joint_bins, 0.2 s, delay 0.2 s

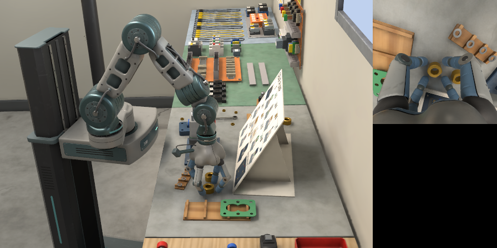R joints 74 -80 26 125 0 30 -68, 420 -127 824, 0 0 -100, 28 96 0, 53, tips 0 -36 158, 36 0 157, 0 36 157, -36 0 157. Torso joints 584. Base. Camera 767 -1436 1713, -27 86 -44, 96 27 -5

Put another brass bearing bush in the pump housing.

128 128 128 128 128 128 128 63 128 135 128 122 128 129 128 121 128 134 128 129 128 128 128 128
